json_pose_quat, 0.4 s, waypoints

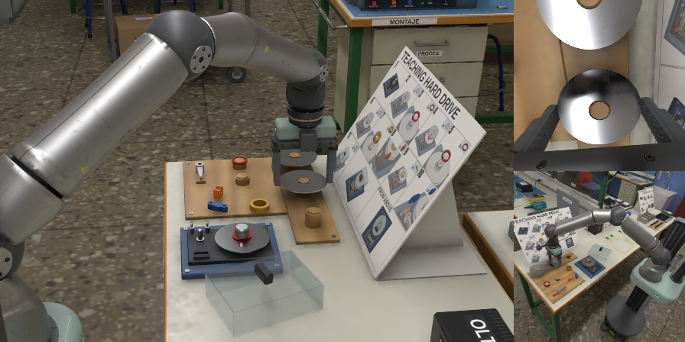R 474 -499 38, 0 0 -100, 1 -100 0, 94. Camera -778 -271 712, 88 -10 -46, -11 -99 0
{"arm": {"position": [0.474, -0.499, 0.038], "rotation": [0.000, -1.000, -0.003, 0.001], "gripper": 0.094}}

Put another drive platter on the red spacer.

{"arm": {"position": [0.444, -0.476, 0.061], "rotation": [0.000, -1.000, -0.004, 0.001], "gripper": 0.088}}
